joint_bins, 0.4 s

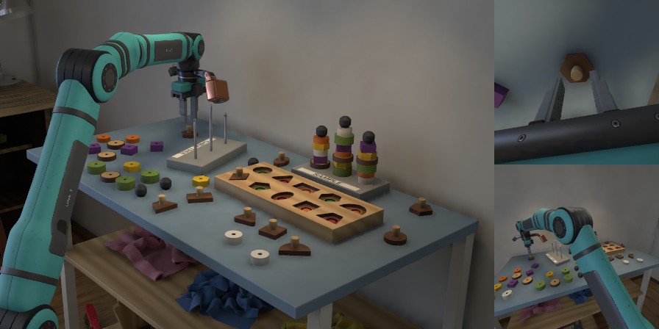R joints -52 29 68 0 82 107, 611 693 881, 0 1 -100, 82 57 0, 36. Camera 118 -1398 1512, 29 89 -34, 95 -31 1

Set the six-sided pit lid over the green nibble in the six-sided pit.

128 128 131 128 125 126 82
